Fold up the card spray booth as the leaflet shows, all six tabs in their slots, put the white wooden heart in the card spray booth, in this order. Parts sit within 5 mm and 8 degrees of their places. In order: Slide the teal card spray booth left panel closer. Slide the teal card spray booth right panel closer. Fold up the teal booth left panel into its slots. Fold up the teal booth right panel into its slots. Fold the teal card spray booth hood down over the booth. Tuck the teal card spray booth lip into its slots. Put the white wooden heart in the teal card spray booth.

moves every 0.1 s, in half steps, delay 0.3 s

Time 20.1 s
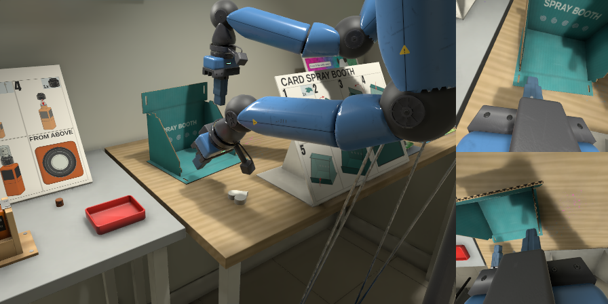C523 R491564488495600505572501570000e573518466 L484594447457574552574495567000e563530361

R416466514 L542508516498506490500
R435484517 L522504508500504494500
R456498517500500503500 L507500504
R479504511
hold
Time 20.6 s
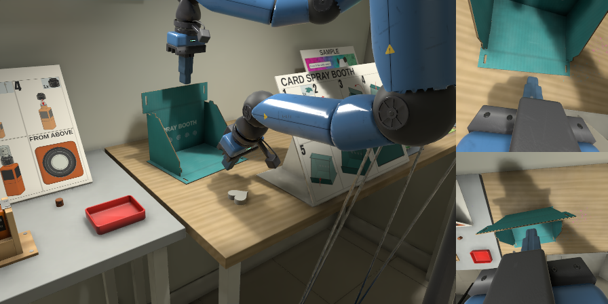C523 R468551489492599509572499570000e553499467 L500597453471580553578487562000e559530356

hold
hold
R501510498 L500500500
R500520497 L499502502
R501524496
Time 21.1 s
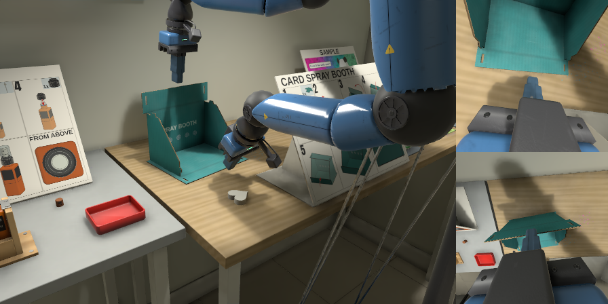C523 R464551491491599509572500570000e547490469 L501597453472580553578486561000e559530356

R503520497
R508516494502500501500
R513518488502500501500
R519518482503500503500
R523520477503500503500
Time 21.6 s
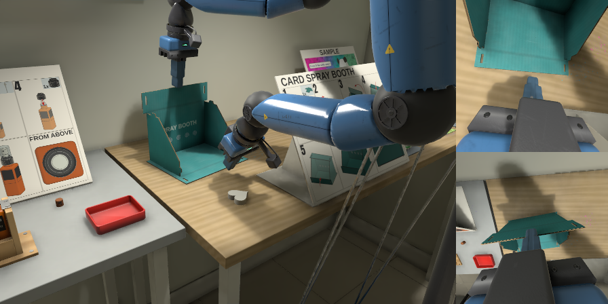C523 R464554490490599510572500570000e547490468 L501597453472580553578486561000e559530357

R528528471505500504500
R532538470506500505500
R531550471506498505500
R523558477506498505500
R513554488506500505500
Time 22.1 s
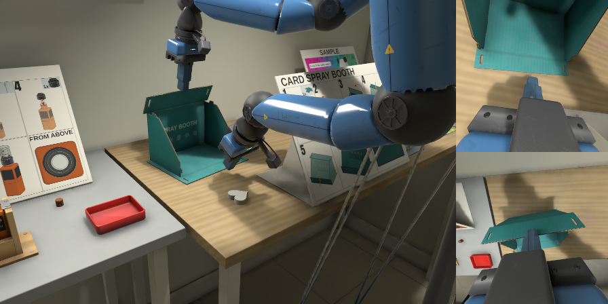C523 R469556485485598514572501570000e555502464 L500597453472580553578486561000e558530357

R505544497505500504500
R503532500503500503500 L499500502
R503522500
hold
R502510501
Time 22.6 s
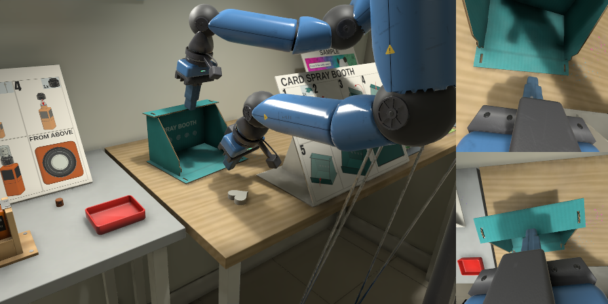C523 R473568480480596519571501570000e564512460 L500597453472580553578486561000e559530357

R500502503
R496492507
R479486524
R467488538
R475502529
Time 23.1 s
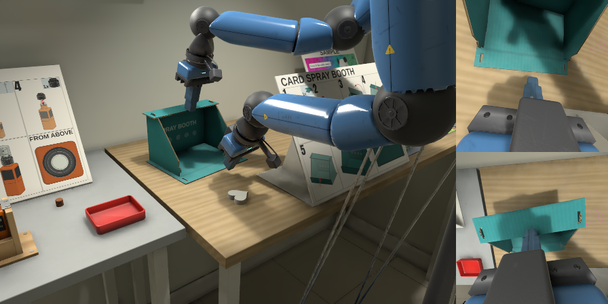C523 R473568481480596520571500570000e565512459 L500597453472580553578486561000e559530357

R487512512
R488508511
R486504517
R482504521
R480504523
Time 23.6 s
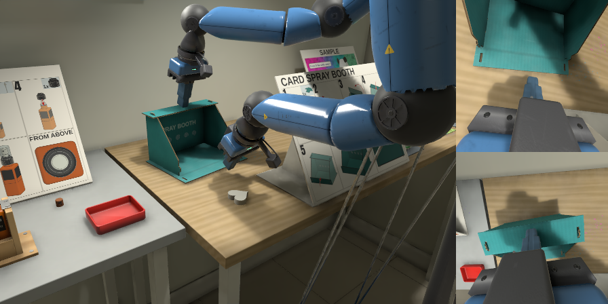C523 R467567487480596520571500570000e558506463 L501597453472580553578486561000e559530357

R488506514
R496508505
hold
hold
R503512497 L488512508
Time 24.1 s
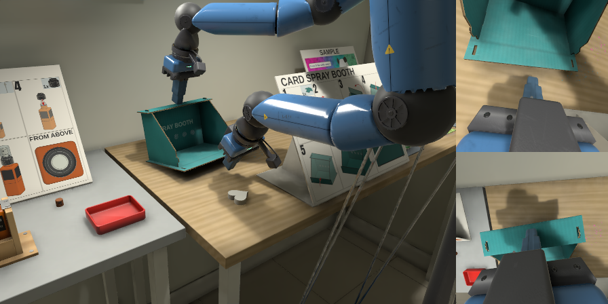C523 R463566491480596520571501570000e553499465 L500597453472580553578486561000e559530357

R501514498 L476524519
R501518498 L475520523
R503520497 L480510520
R511524491 L485502514
R516526485 L492502506
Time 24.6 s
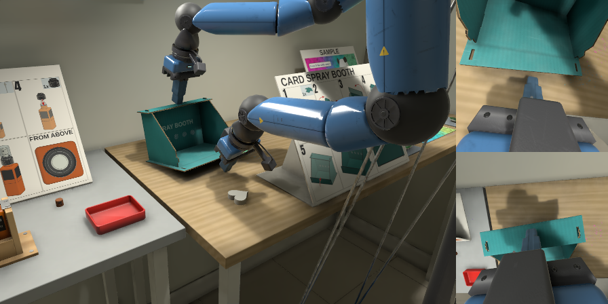C523 R463566491480596520571501570000e552498465 L498600456472580553578486561000e557531360

R519528482 L492500506
R520530480 L488498511
R519530482 L485496514
R515530486 L483492517
R511530491 L481486518
